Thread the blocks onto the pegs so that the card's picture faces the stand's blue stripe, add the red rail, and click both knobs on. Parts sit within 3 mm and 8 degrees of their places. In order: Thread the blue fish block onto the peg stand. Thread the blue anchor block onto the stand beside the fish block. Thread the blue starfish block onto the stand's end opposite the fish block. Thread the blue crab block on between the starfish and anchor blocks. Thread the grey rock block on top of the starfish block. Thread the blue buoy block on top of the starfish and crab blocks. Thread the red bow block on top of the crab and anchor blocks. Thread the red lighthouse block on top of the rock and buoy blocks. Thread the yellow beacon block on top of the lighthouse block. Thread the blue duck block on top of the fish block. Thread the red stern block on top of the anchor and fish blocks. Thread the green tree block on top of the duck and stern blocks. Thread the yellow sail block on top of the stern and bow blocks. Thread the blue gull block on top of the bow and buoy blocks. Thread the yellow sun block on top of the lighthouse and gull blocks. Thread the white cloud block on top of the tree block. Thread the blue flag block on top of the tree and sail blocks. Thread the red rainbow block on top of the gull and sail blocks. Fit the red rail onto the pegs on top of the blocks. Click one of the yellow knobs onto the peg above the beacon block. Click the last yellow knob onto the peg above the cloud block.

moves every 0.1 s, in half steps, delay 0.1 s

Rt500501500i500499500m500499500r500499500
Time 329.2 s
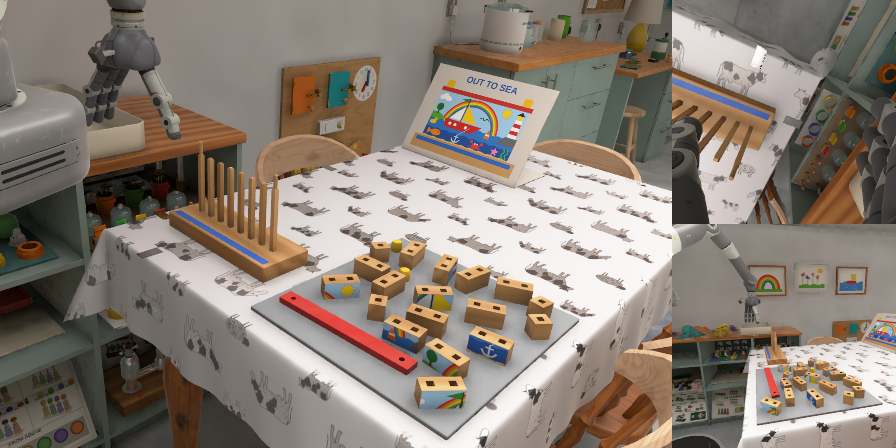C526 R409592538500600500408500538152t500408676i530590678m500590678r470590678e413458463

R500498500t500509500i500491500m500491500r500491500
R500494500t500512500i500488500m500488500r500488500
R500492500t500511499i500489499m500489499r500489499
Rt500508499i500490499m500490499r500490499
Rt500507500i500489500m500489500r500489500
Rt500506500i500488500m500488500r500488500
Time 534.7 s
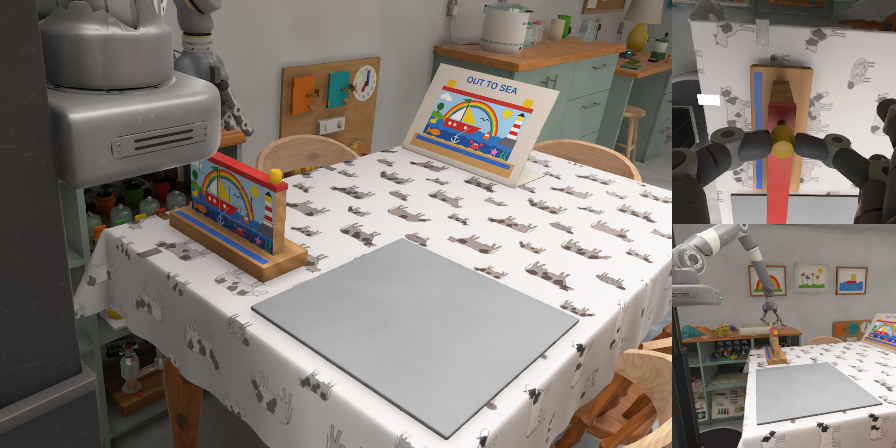C526 R438603557502600502568497573017t500478657i530595676m500518659r470601674e439456494

R500516500
R502516498
R500518498
R500512498
hold
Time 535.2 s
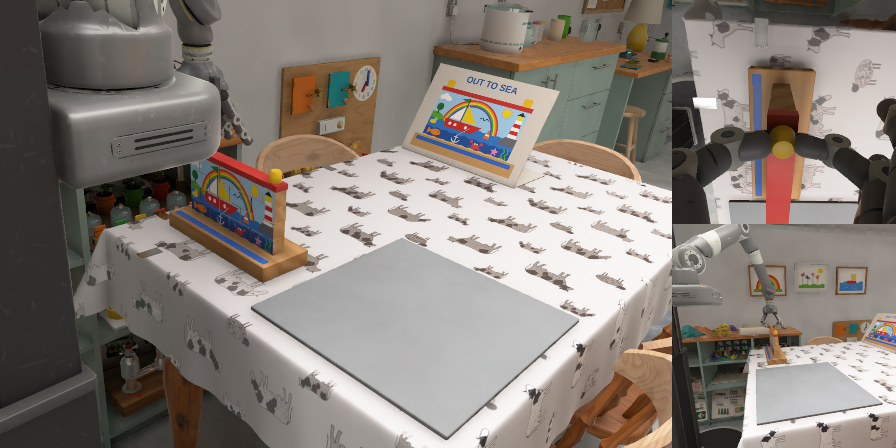C526 R437607557502600502568497573017t500478657i530595676m500518659r470601674e439459496

hold
R500508498
R500512498
R500516498
R500520498
R500520498
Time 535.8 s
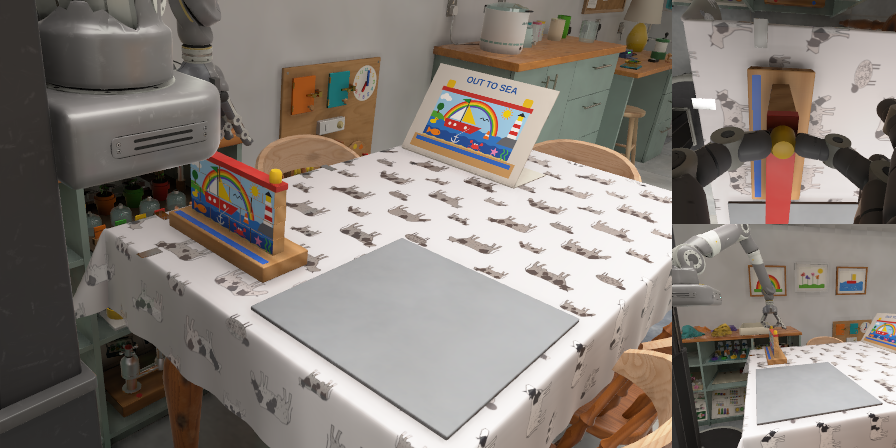C526 R437608557502600503568497573017t500478657i530595676m500518659r470601674e439459497

R500518498
R500512498
R500506498
R500500498
R500496498
R500494498
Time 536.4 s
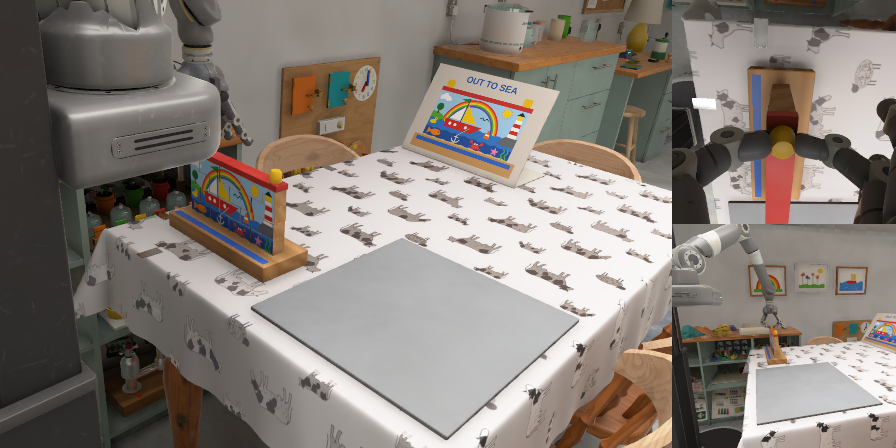C526 R438608557502600502568497573017t500478657i530595676m500518659r470601674e439459497

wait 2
Rt500511494m500480489r500505497
Rt500504498m500493497r500502499
Rt500499500m500501500r500500501
R500496498t500498500m500502500
Rt500497500m500502500
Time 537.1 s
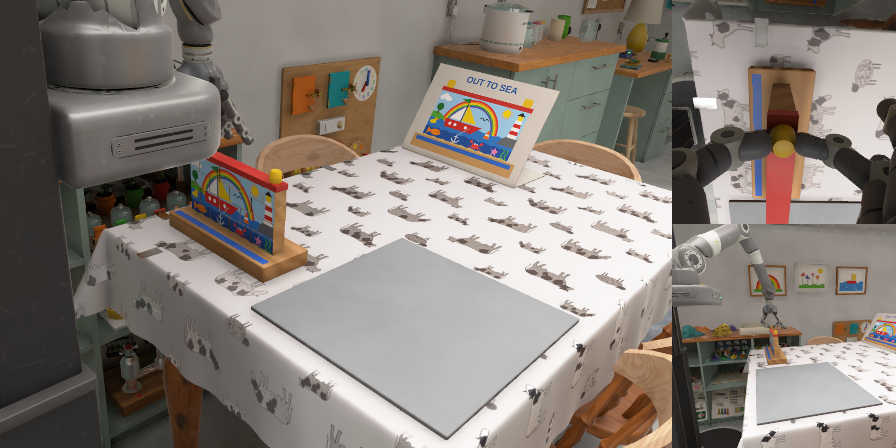C526 R437607557502600502568497573018t500478658i530595676m500519660r470602674e438459496

Rt500497499m500502499r500498502
Rt500497500i500505497m500502499r500502499
Rt500499500r500504498
R500498500t500497500i500513493m500504500r500510493
R500488500t500489502i500515492m500512501r500516489
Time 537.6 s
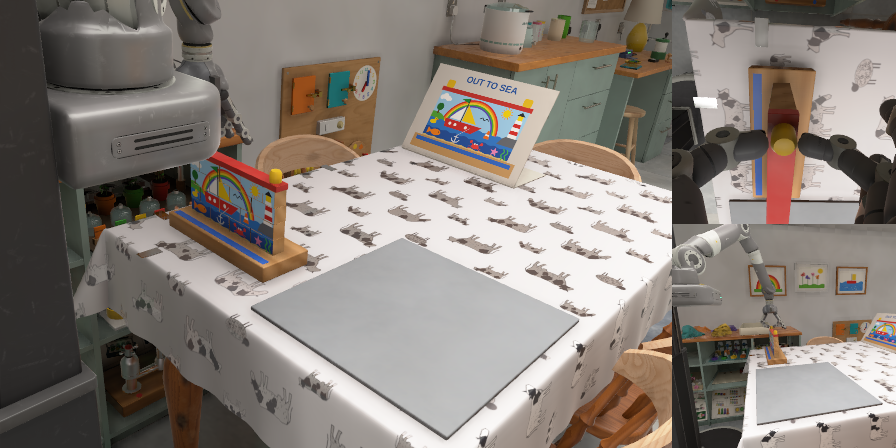C526 R438607557502600502568497573025t500474657i530598674m500523660r470601675e439459496

R500478500t500486507i500515491m500517509r500512492
R500468500t500486509i500514490r500516488
R500460498i500512491r500510492
R497456495i500509493m500502502r500509492
R491458489
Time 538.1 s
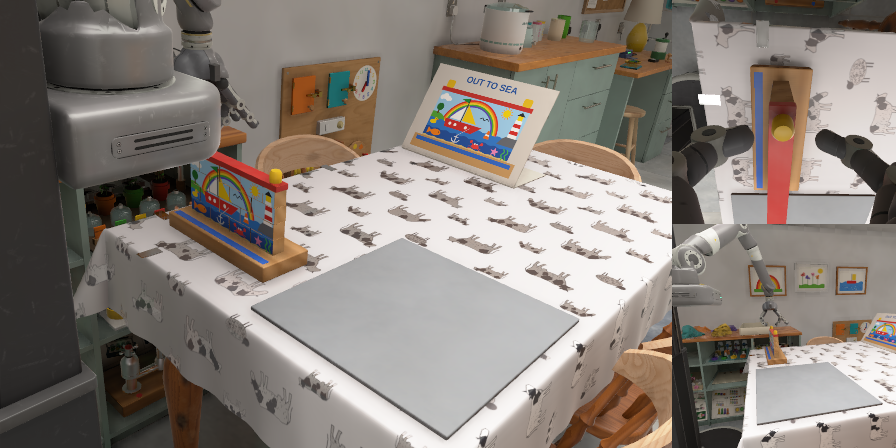C526 R437600557502600502568497573058t500459665i530620661m500540668r470619662e439454493

R481460479t500499501r500505496
R470462470t500500499i500501499
R459466458t500500499
R454470451
R456476451
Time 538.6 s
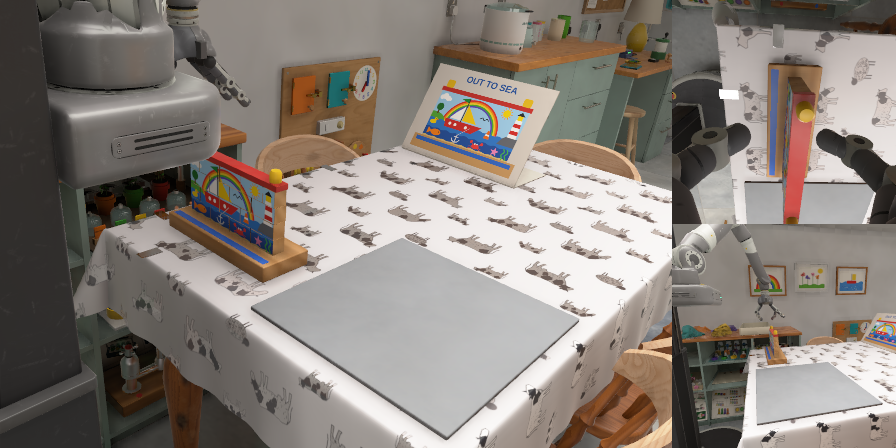C526 R431589550502600503568497573060t500457667i530624657m500541669r470624657e435445483

R458484454
R465492463
R472500470
R481506479
R490510488
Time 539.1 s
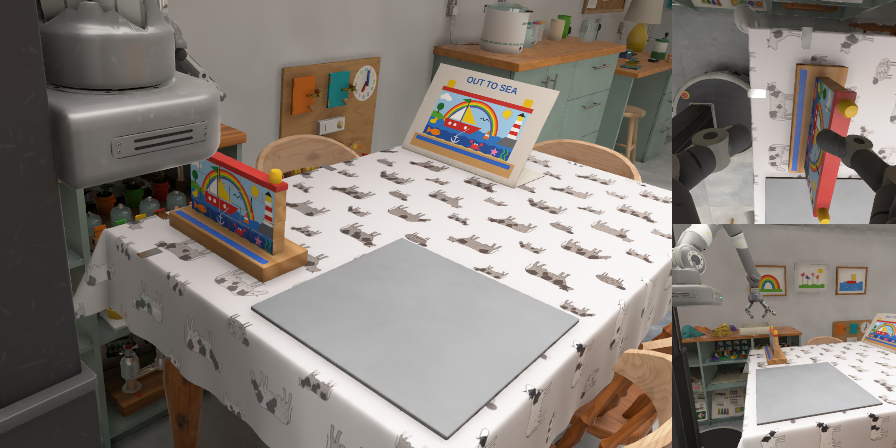C526 R420585538502600503568497573060t500457667i530625657m500541669r470625657e430439475

R495508495
hold
hold
hold
hold
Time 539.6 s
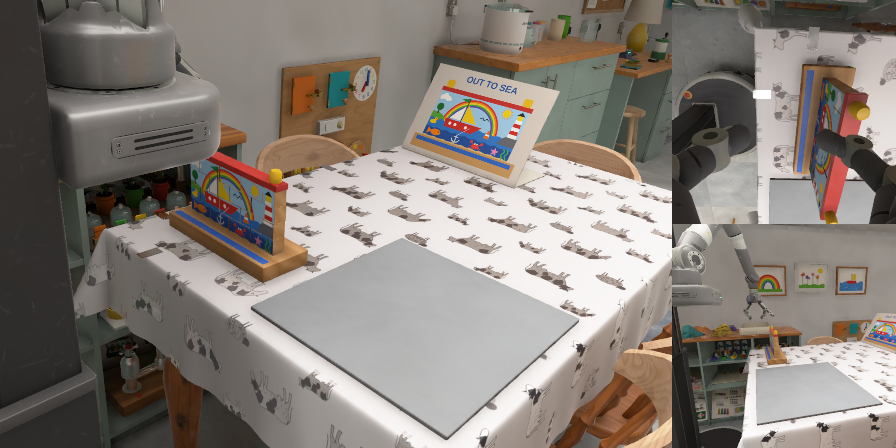C526 R419587537502600502568497573060t500457667i530625657m500541669r470625657e429440476

hold
R500500498
hold
hold
hold
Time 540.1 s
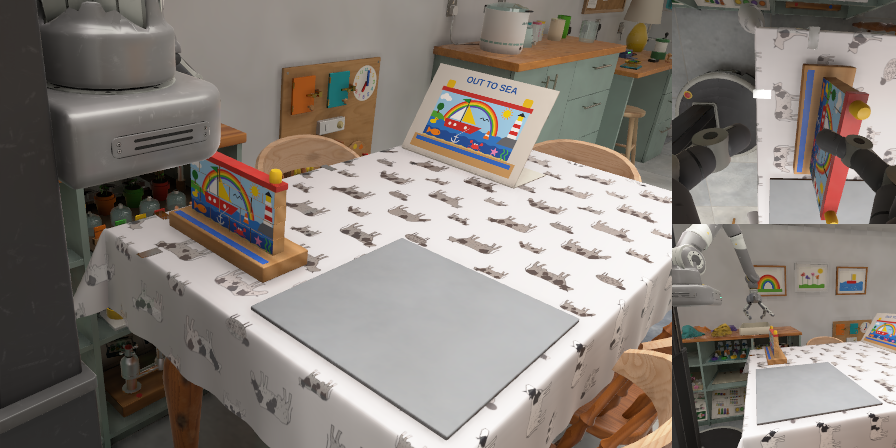C526 R419587536502600502568497573060t500457667i530625657m500541669r470625657e429440476

done
